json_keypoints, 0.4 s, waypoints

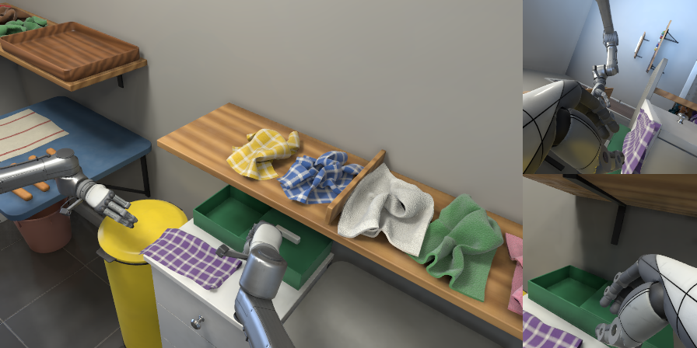R 691 -121 892, 14 50 -85, 91 26 31, 22, tips 15 31 134, 25 70 136, 6 69 135, -11 44 71. L 579 249 791, 47 -67 -57, 24 72 -65, 25, tips 15 -30 134, 25 -71 135, 7 -71 135, -11 -43 72. Base. Camera 162 -571 1637, 62 51 -60, 67 -74 7
{"right": {"points": [673.2, -181.0, 994.1, 671.3, -126.1, 885.4, 709.7, -115.0, 898.5], "thumb": [15.4, 31.3, 134.3], "index": [25.4, 69.6, 135.6], "middle": [6.5, 69.4, 135.3], "ring": [-10.6, 43.6, 71.5]}, "left": {"points": [522.9, 329.2, 859.5, 584.7, 264.8, 776.4, 573.9, 232.6, 805.2], "thumb": [15.2, -30.0, 134.0], "index": [25.4, -70.7, 135.1], "middle": [6.7, -70.9, 134.9], "ring": [-10.8, -43.3, 71.6]}, "base": [0.0, 0.0, 0.000]}

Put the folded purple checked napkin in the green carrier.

{"right": {"points": [673.2, -180.7, 994.2, 671.5, -125.7, 885.5, 709.8, -114.8, 898.5], "thumb": [15.2, 31.0, 134.1], "index": [25.6, 70.0, 135.2], "ring": [-10.6, 43.7, 71.5]}, "left": {"points": [499.9, 325.8, 850.5, 574.1, 268.1, 772.6, 579.5, 243.1, 809.1], "thumb": [15.0, -30.2, 133.9], "index": [25.4, -70.6, 135.1], "middle": [6.8, -70.7, 134.7], "ring": [-10.8, -43.3, 71.7]}, "base": [0.1, 0.0, 0.000]}
